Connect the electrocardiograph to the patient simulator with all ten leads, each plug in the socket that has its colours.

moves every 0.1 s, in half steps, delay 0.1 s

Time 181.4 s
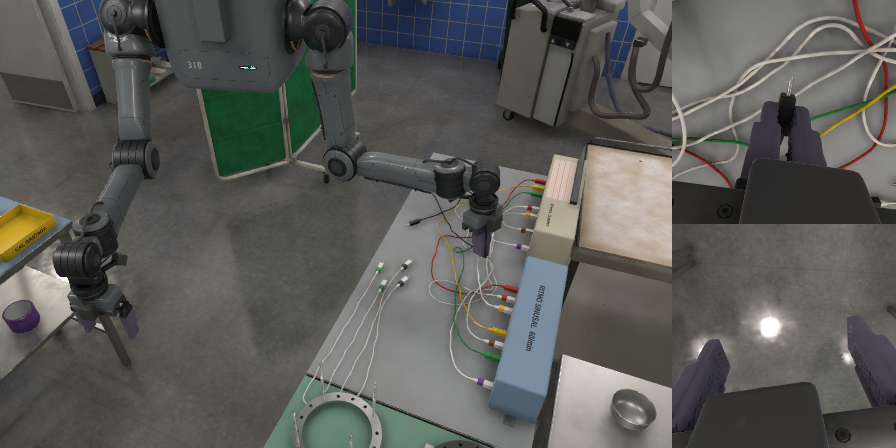C540 R369725432500600500402500519094e371672523 L588731492510599489424500435011e502686538

L519498465499466501500
L520500466499466501500
L520502463500466500500
L526510461500468500500
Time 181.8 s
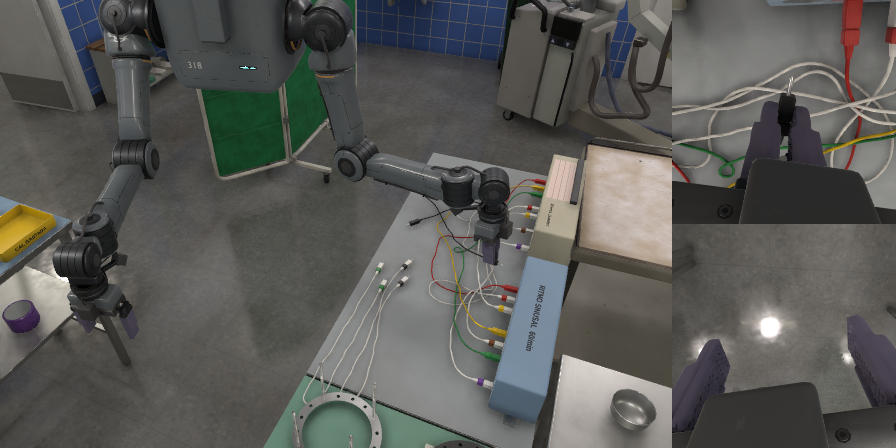C540 R369725432500600500402500519094e371672523 L592731485511599492444500417011e510684535

L530520462500470500500
L527524471500480500500
L521524485500492500500
L511518494
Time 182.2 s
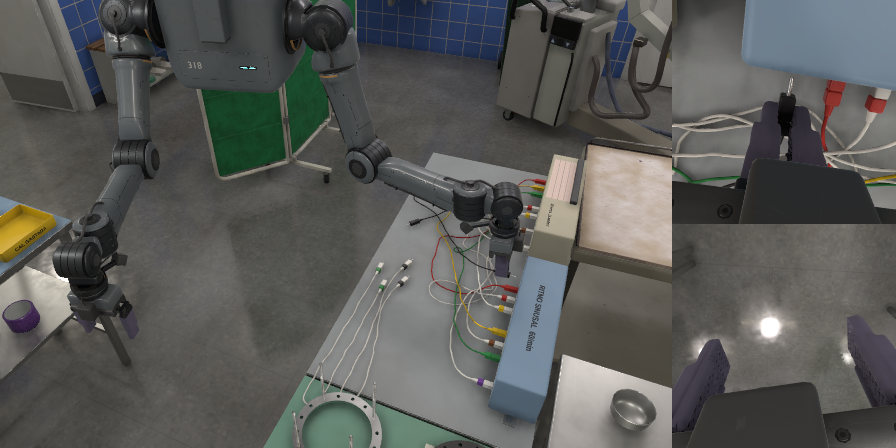C540 R369725432500600500402500519094e371672523 L597736478512599494457500410011e515682530

hold
hold
hold
L507500499
L513500496
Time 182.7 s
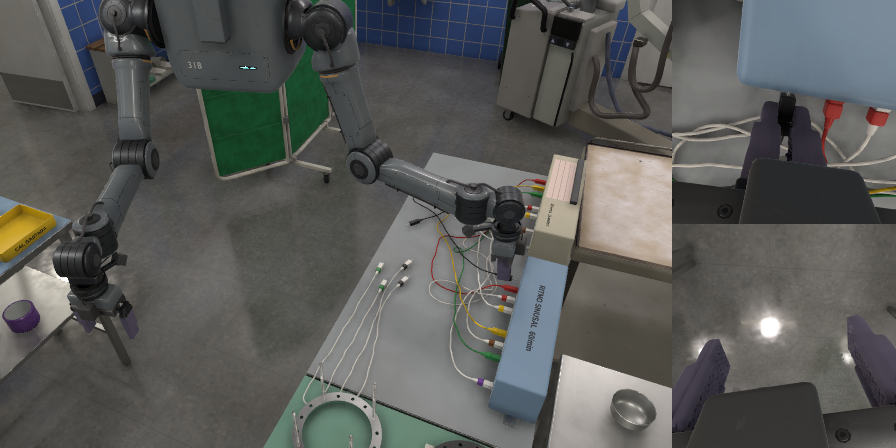C540 R369725432500600500402500519094e371672523 L598737478512599494457500410011e516681528

L516498493500498497500
L514500494
L516498493
L517496492499500499500
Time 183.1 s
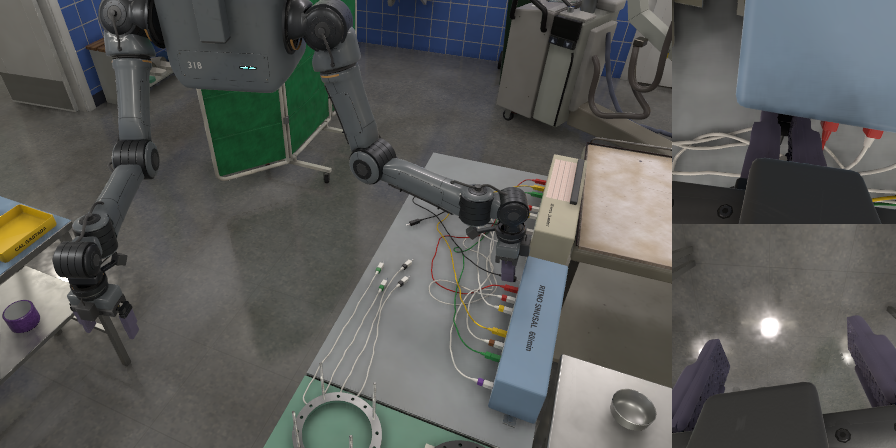C540 R369725432500600500402500519094e371672523 L601737477513599494458500409011e519680526

L518496493497500497500
L518496493
L520494492499500496500
L520494492497500494500
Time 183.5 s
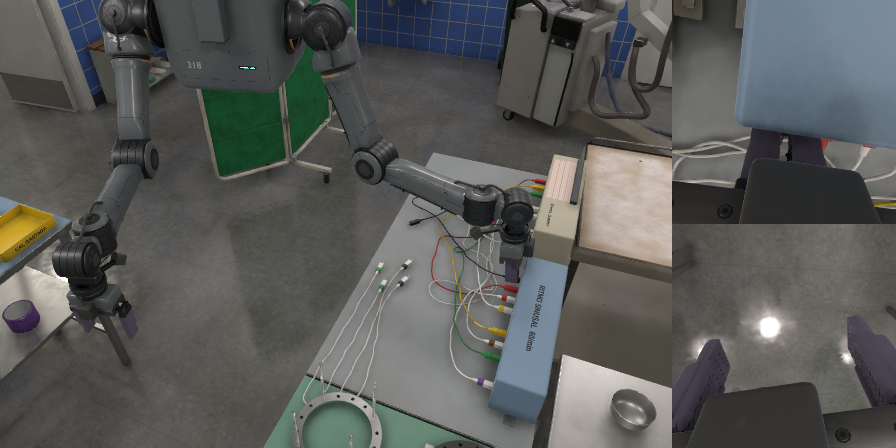C540 R369725433500600500402500519094e371672523 L603737476513599494458500409011e520679524

L521492490
hold
L510496496500500497500
L499500501501500499500
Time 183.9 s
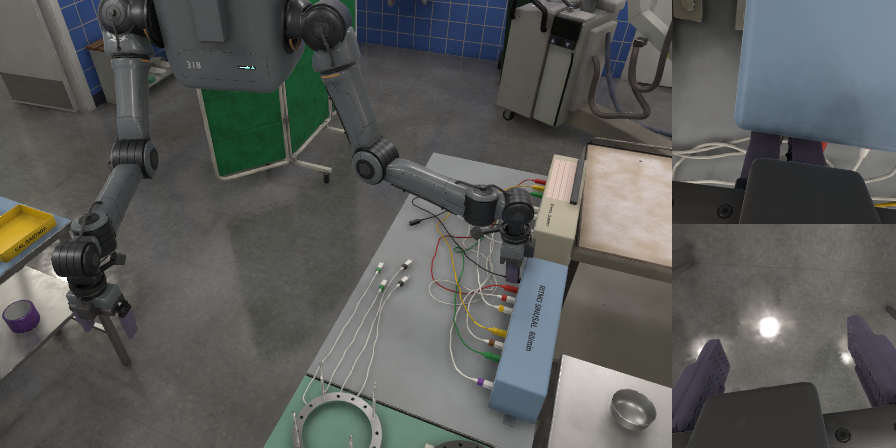C540 R368725433500600500402500519094e371672523 L603737476513599494458500409011e520679524

L497500503500500500500
L497500503
hold
hold
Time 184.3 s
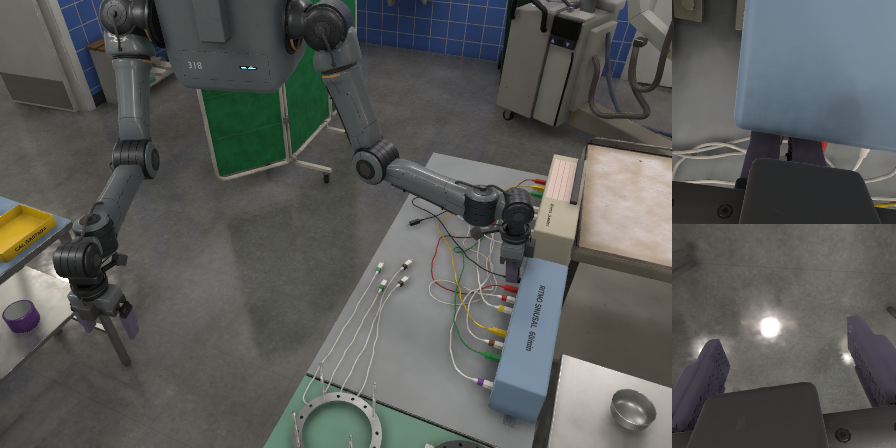C540 R369725432500600500402500519094e371672523 L603737476513599494458500409011e520679525

L497500503500500500510
L497500503500500500507
hold
hold
L496490501
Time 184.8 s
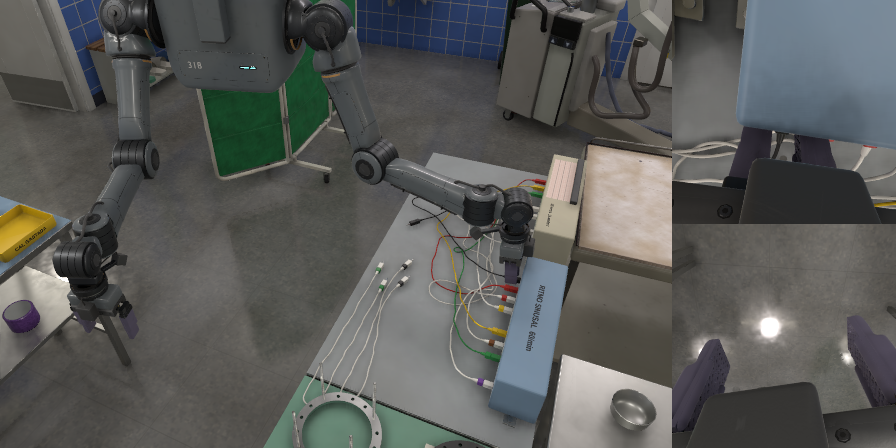C540 R369725432500600500402500519094e371672523 L603737476513599494458500409020e519679525

L491472503
L489464511501508501500
L486466520501520501500
L487476527500528500500
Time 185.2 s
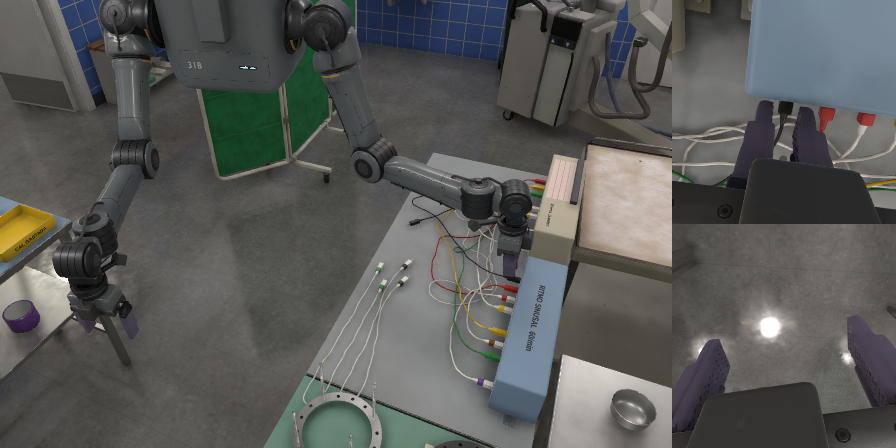C540 R369725432500600500402500519094e371672523 L600730479512599493451500413018e518681529

L488488528500534500500
L490496530500536500500
L493498527500536500500
L493500527500536500500
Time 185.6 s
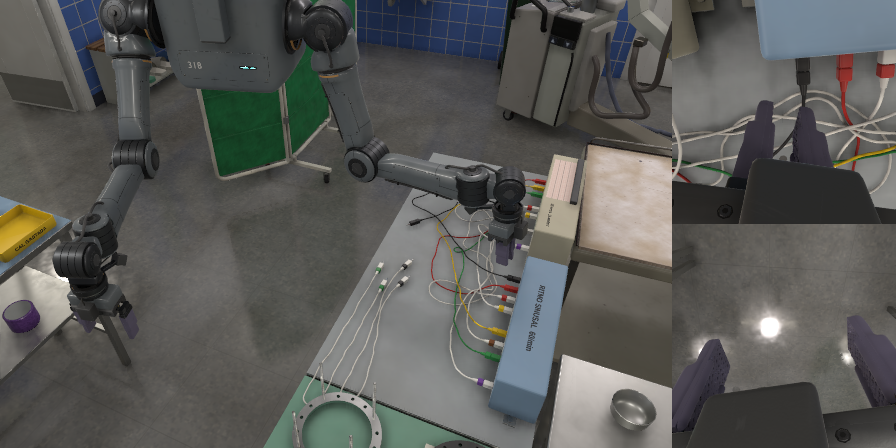C540 R369725432500600500402500519094e371672523 L598729484511599491433500426018e515682532

L490502527500536500500
L490502527500536500500
L491500528500536500500
L494500528500536500500
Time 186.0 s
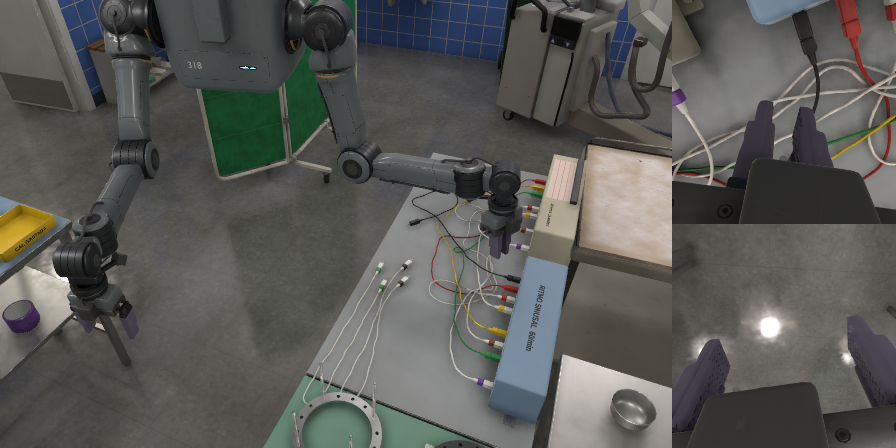C540 R369725432500600500402500519094e371672523 L596729491507599488413500451018e509684533

L493500527500536500500
L490500527500536500500
L491500528501536501500
L493500527503536500500
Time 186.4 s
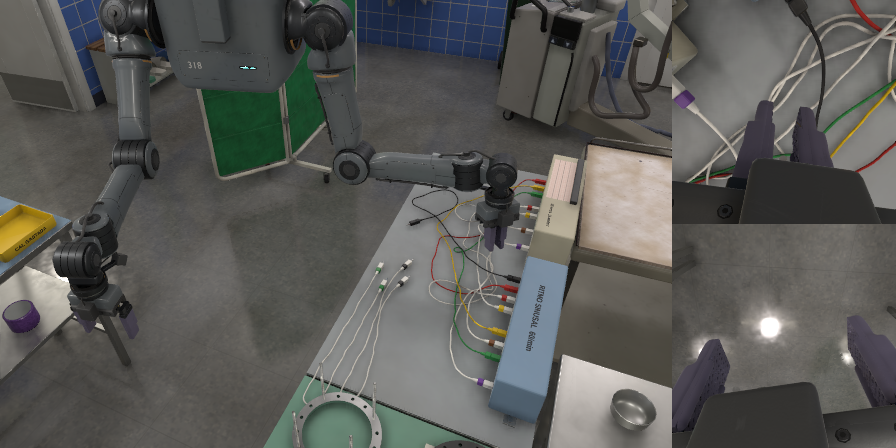C540 R369725432500600500402500519094e371672523 L594729497503599486403500477018e507684532

L493500527501536499500
L491500528500536500500
L491502528499536501500
L493500527500536500500
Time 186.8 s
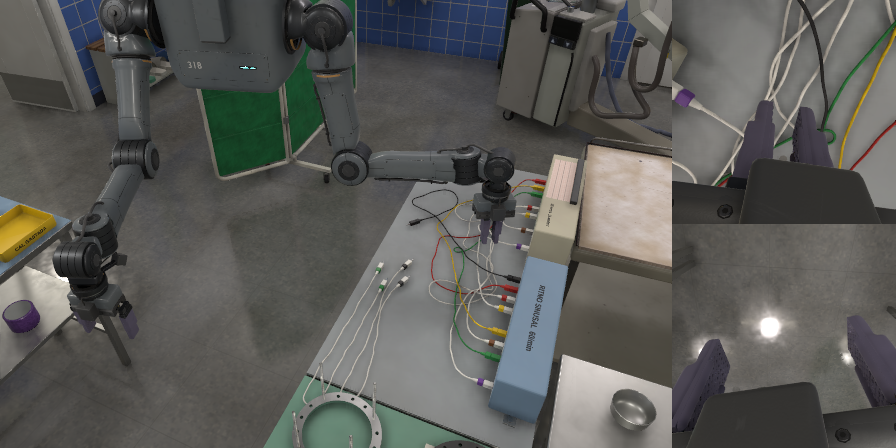C540 R369725432500600500402500519094e371672523 L593729503500599486400500505018e505684530

L493500527500534500500
L491500528500534500500
L491500528500536500500
L491500528500536500500
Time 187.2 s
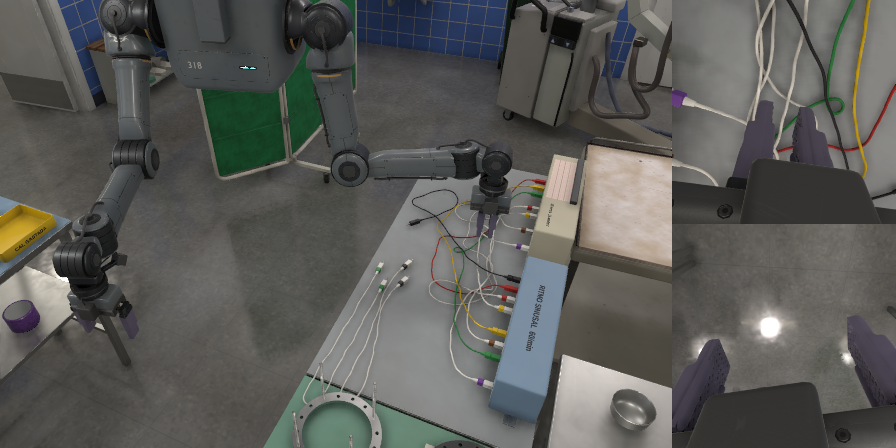C540 R369725432500600500402500519094e371672523 L591729510496599486405501531018e504684529

L493500527500536500500
L493500527501536501500
L493500530501536501500
L493500530500536500500
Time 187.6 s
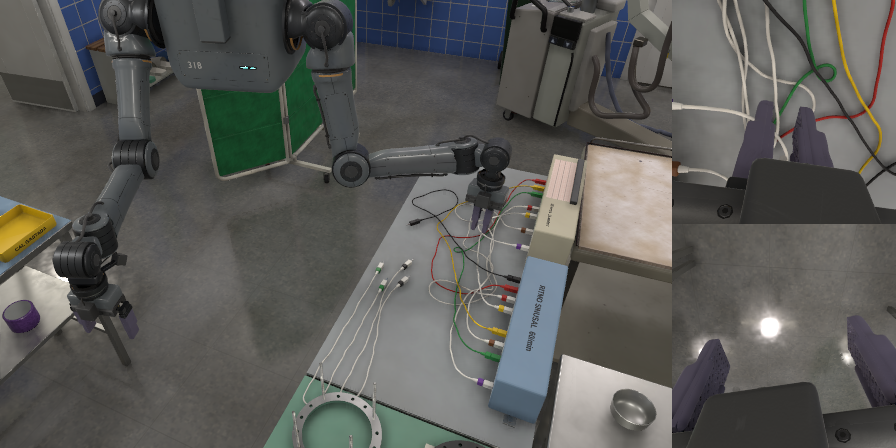C540 R369725432500600500402500519094e371672523 L589729516492599488417500556018e505684528

L491500528500536500500
L491500525500536500500
L493500527500536500500
L491500528501536499500
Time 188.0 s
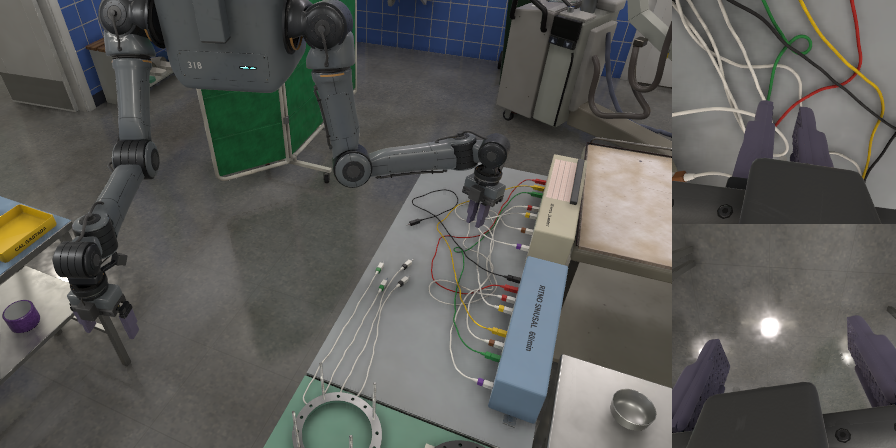C540 R369725432500600500402500519094e371672523 L587729522489599491436500577018e505684528

L491500528501536499500
L491500525500532500500
L496500518500524500500
L497500511500516500500
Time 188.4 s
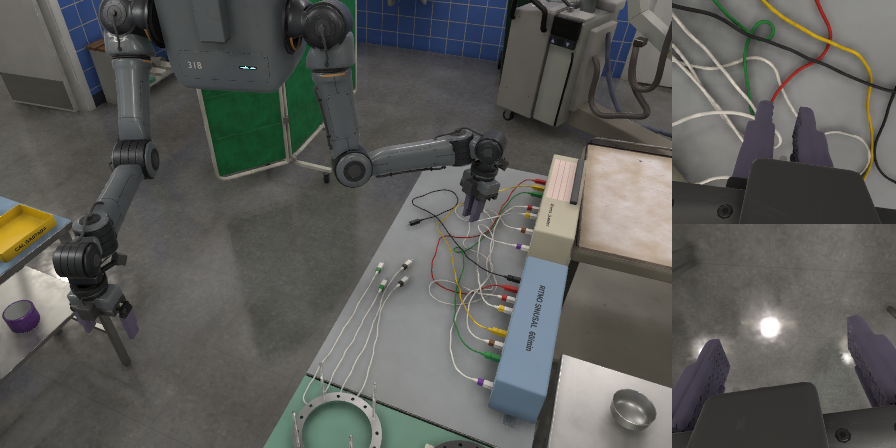C540 R369725432500600500402500519094e371672523 L586729527488599494456500590018e505684528

hold
hold
hold
B499496500
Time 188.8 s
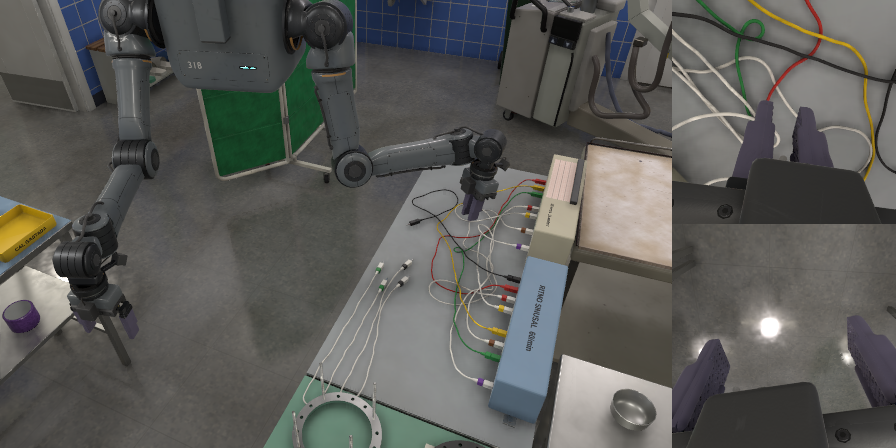C540 R369725432500600500402500519094e371672523 L585729528488599494459500591018e505684528

B496485500
L497502503 B493470500
B490457500
B487449500
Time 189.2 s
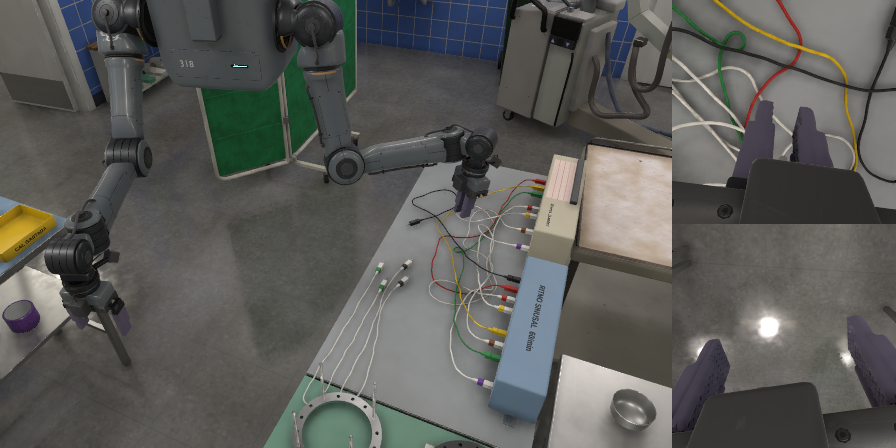C540 R362725436500600500402500519094e365672526 L578729531488599494459500591018e499684531

B487447500
B488451500
B490460500
B493473500
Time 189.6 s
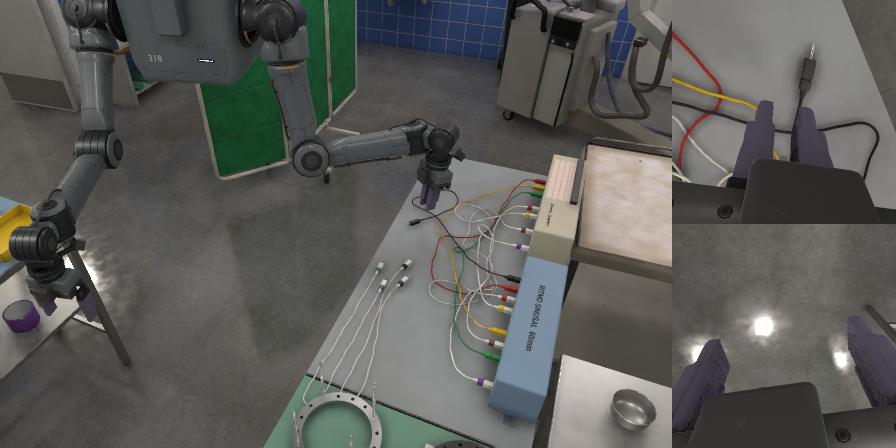C540 R338725447500600500402500519094e340672537 L554729542488599494459500591018e474684542

B497489500
hold
hold
hold
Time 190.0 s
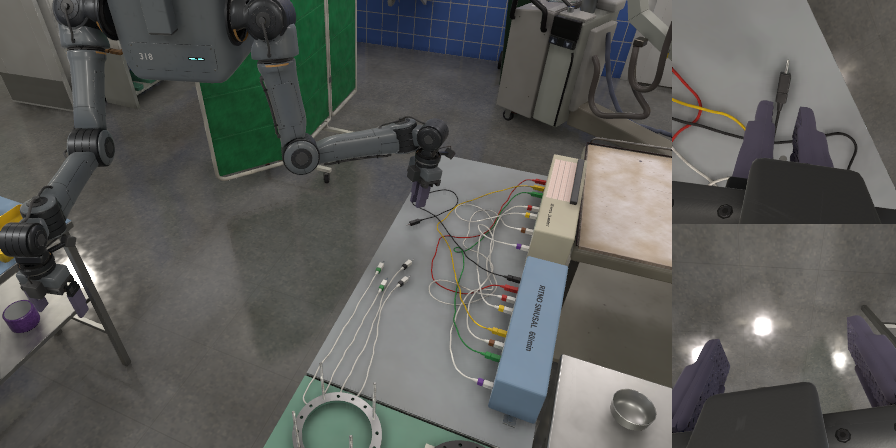C540 R336725448500600500402500519094e337672539 L552729543488599494459501591018e471684544

hold
hold
hold
L500518500
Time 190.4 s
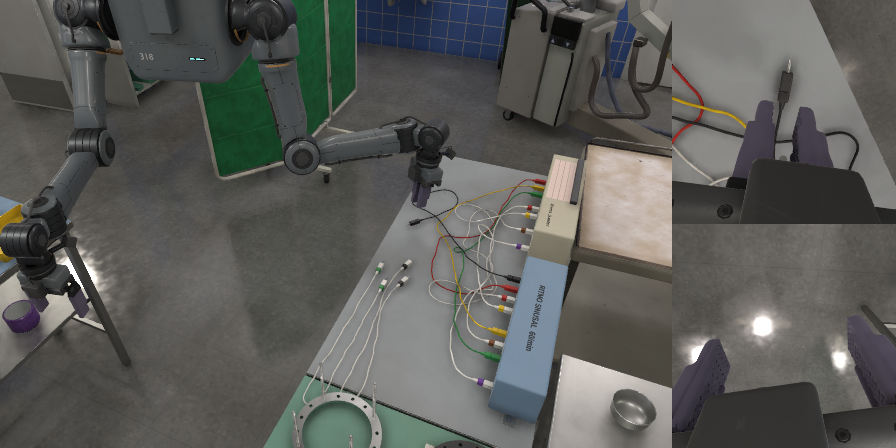C540 R336725448500600500402500519094e338672539 L552729543488599494459500591018e472684543

L500540500
L499558501500498500500
L499566499
L499556499
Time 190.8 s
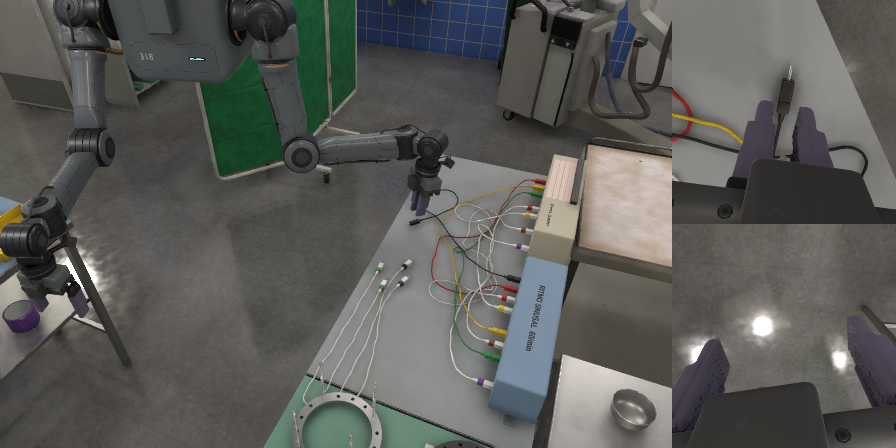C540 R336725448500600500402500519094e338672539 L552741543488599494458500591018e471685549

L497536500500500500500
L499518499
hold
hold
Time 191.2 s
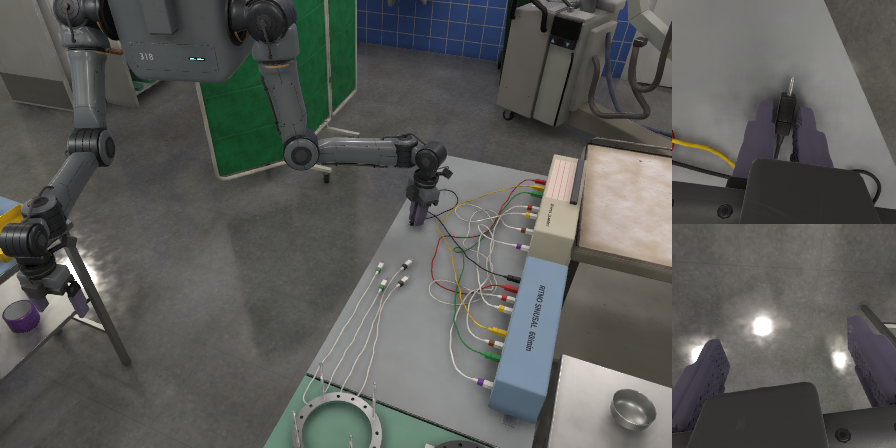C540 R336725448500600500402500519094e338672539 L552746543488599494458500591018e471685552

L500500500500500500482
hold
hold
hold
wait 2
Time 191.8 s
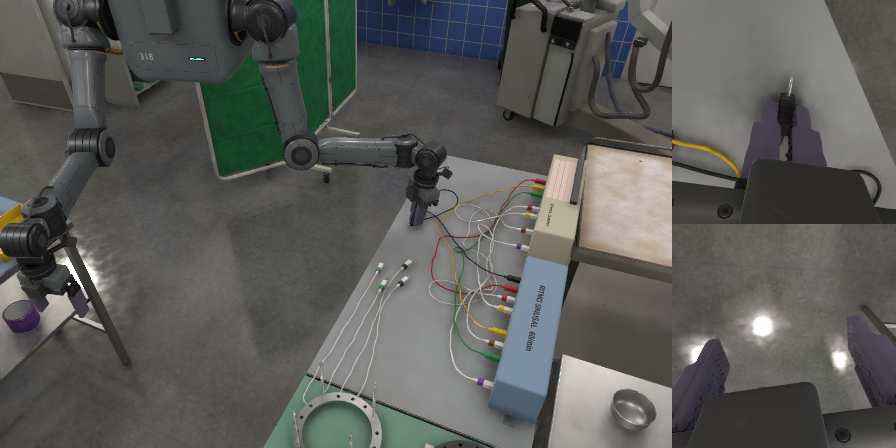C540 R336725448500600500402500519094e338672539 L552746543487599494458500591011e471685552

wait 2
L500484500500492500500
L500468500500484500500
L500454500500478500500
L500446500500474500500
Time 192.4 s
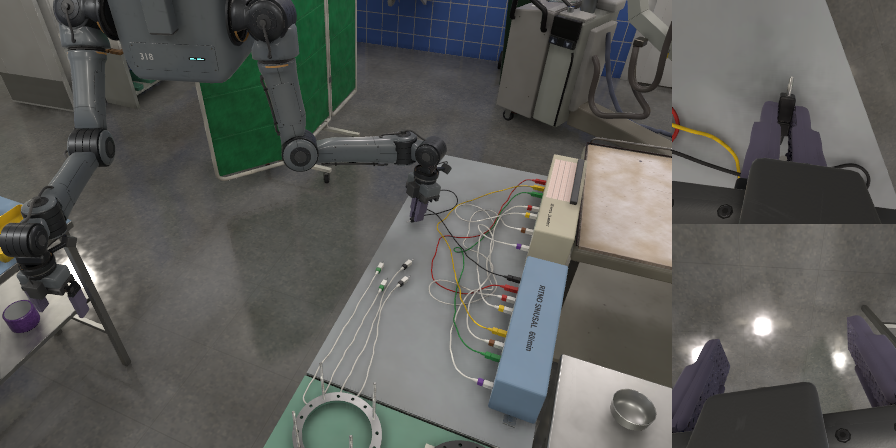C540 R336725448500600500402500519094e337672539 L552741543488599493451500587011e470685550

L500454500500478500500
L499470499500484503500
L500486500
L500496500500498500500
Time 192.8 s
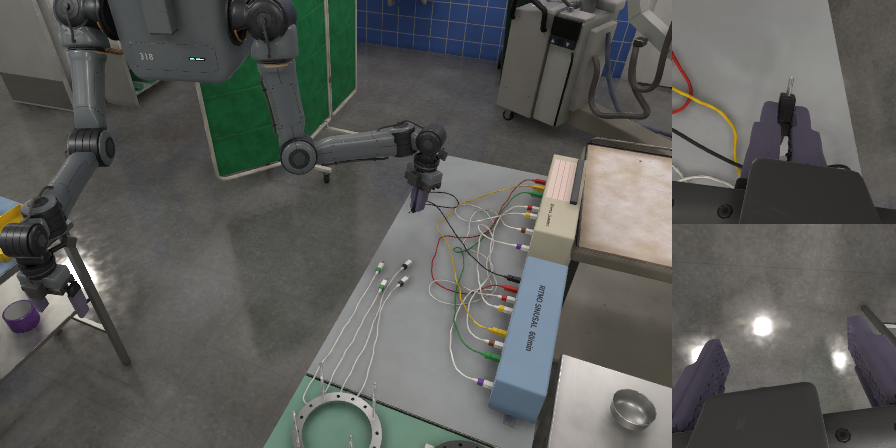C540 R336725448500600500402500519094e337672539 L552732543488599491439500579011e470684545

L500500500
L500500500
hold
hold
hold
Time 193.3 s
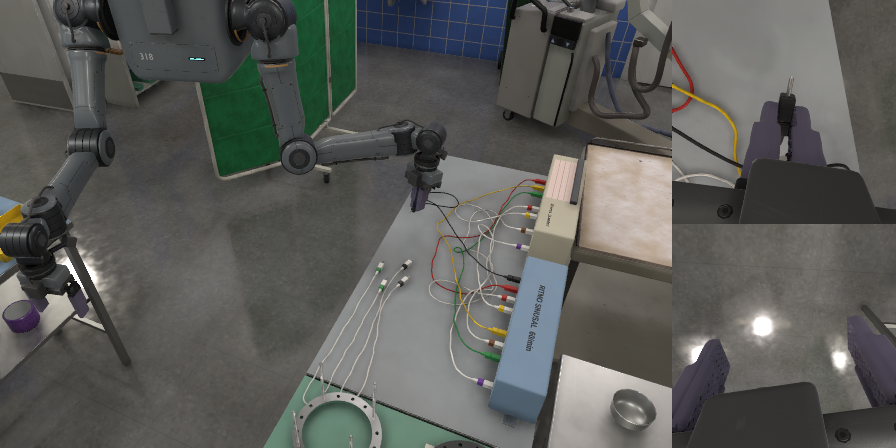C540 R336725448500600500402500519094e338672539 L552732543489599491438500579011e469684545

L503500500
hold
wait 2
B500501500
B502509500
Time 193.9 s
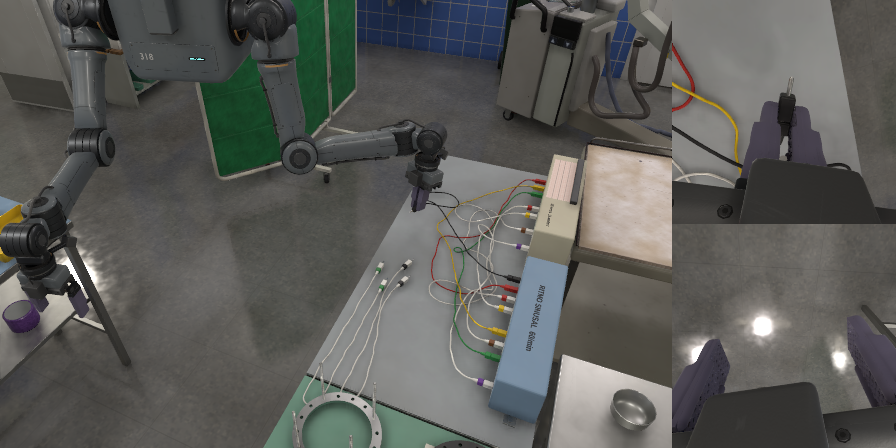C540 R336725448500600500402500519094e338672539 L552732543489599491438500579011e470684545

B506523500
B510537500
B512547500
B513552500
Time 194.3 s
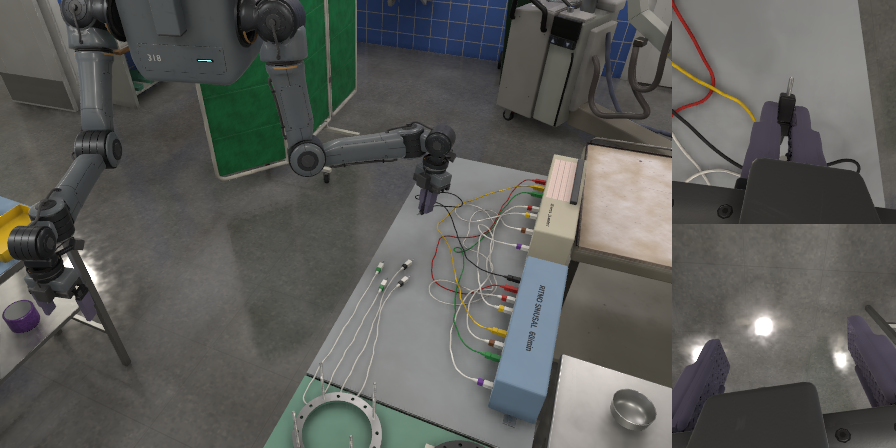C540 R344725444500600500402500519094e346672535 L560733539489599491438500579011e478684541

B513552500
B511545500
B508534500
B505519500
